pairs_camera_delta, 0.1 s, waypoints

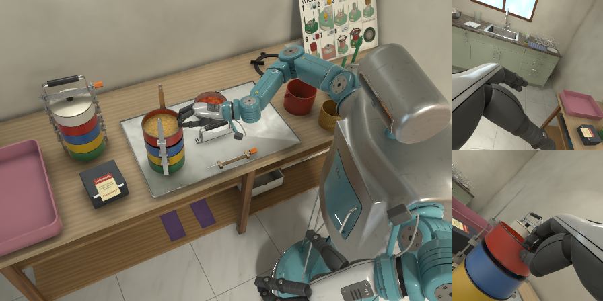R -136 -84 1294, -72 43 55, -70 -46 -55, 0, tips 18 50 117, 22 62 124, 4 62 128. L 99 175 628, -56 -17 81, 73 -57 38, 96, tips 15 12 123, 21 -106 124, 4 -106 125. Base. Camera 1137, 4 -63 -77

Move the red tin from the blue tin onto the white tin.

R: position x=+3 y=-8 z=-10 rotation rx=-0.3 ry=+0.3 rz=-0.3 thumb thumb_x=+3 thumb_y=+17 thumb_z=-11 index index_x=-1 index_y=-14 index_z=-5 middle middle_x=+1 middle_y=-12 middle_z=-4 | L: position x=+0 y=+1 z=+0 rotation rx=+0.0 ry=-0.1 rz=-0.1 | base forward=+0 left=+0 turn_left=+0.0
